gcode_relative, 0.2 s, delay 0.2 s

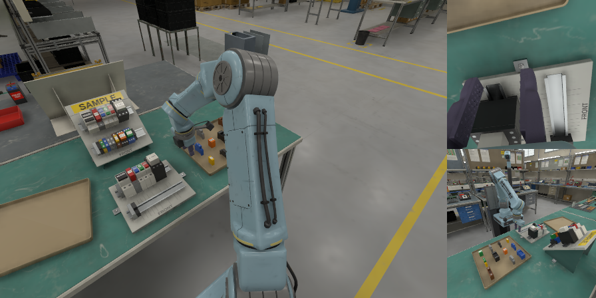R 548 -156 112, 0 -12 -99, -100 0 0, 39. Base. Camera 5 131 653, 58 -48 -66, -63 -77 0

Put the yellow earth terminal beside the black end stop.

G91 G1 X10.3 Y-46.0 Z-0.4 A1.2 B0.3 C-0.1 S39.1
